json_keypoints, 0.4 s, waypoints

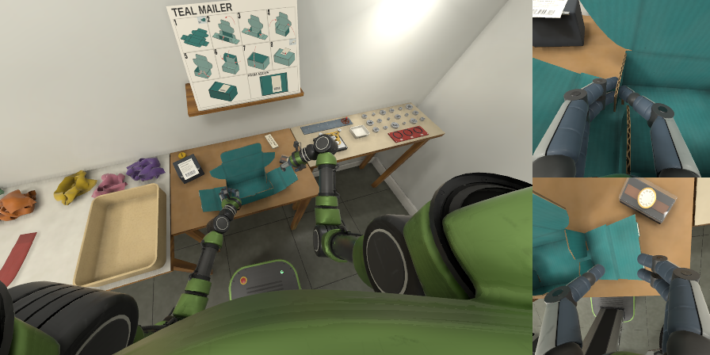R 555 -223 128, 26 14 -96, 5 -99 -13, 45, tips 0 -32 145, 12 30 146, -12 30 146. L 539 97 43, 88 13 -45, 15 -99 0, 0, tips 0 3 144, 12 -11 148, -12 -12 148. Base. Camera 97 -14 851, 51 -10 -86, -19 -98 0
{"right": {"points": [523.8, -239.6, 242.5, 553.3, -190.8, 132.0, 556.9, -255.4, 123.7], "thumb": [0.0, -32.0, 145.2], "index": [11.5, 30.4, 146.5], "middle": [-11.5, 30.2, 146.0]}, "left": {"points": [433.1, 81.3, 97.6, 540.5, 87.1, 43.5, 537.5, 106.9, 43.5], "thumb": [0.0, 3.4, 144.2], "index": [11.5, -10.7, 147.7], "middle": [-11.5, -11.8, 148.2]}, "base": [0.0, 0.0, 0.000]}

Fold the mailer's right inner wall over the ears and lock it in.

{"right": {"points": [539.6, -326.3, 188.2, 582.5, -268.1, 87.1, 581.8, -331.7, 71.4], "thumb": [0.0, -32.1, 145.2], "index": [11.5, 30.0, 146.4], "middle": [-11.5, 30.1, 145.9]}, "left": {"points": [433.4, 79.5, 90.4, 541.5, 85.4, 37.6, 538.6, 105.2, 37.6], "thumb": [0.0, -5.2, 140.7], "index": [11.5, -0.6, 143.2], "middle": [-11.5, 1.9, 143.0]}}
